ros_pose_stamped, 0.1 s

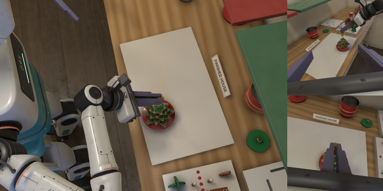R 491 -174 1032, 74 -1 -67, -2 -100 0, 7. L 388 151 1158, 42 -82 -40, -88 -47 4, 128. Base. Camera 370 -495 1964, 8 35 -93, 94 -33 -4
right_pose: {position: {x: 0.4907, y: -0.1738, z: 1.0322}, orientation: {x: 0.914, y: -0.008, z: 0.405, w: 0.002}}
right_gripper: {position: 0.0065}
left_pose: {position: {x: 0.3882, y: 0.1513, z: 1.1577}, orientation: {x: 0.723, y: -0.423, z: 0.459, w: 0.295}}
left_gripper: {position: 0.1280}
base: {forward: 0.0000, left: 0.0000, turn_left: 0.000}

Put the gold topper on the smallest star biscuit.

right_pose: {position: {x: 0.4898, y: -0.1776, z: 1.0242}, orientation: {x: 0.915, y: -0.008, z: 0.404, w: 0.004}}
right_gripper: {position: 0.0058}
left_pose: {position: {x: 0.3883, y: 0.1516, z: 1.1577}, orientation: {x: 0.724, y: -0.423, z: 0.459, w: 0.295}}
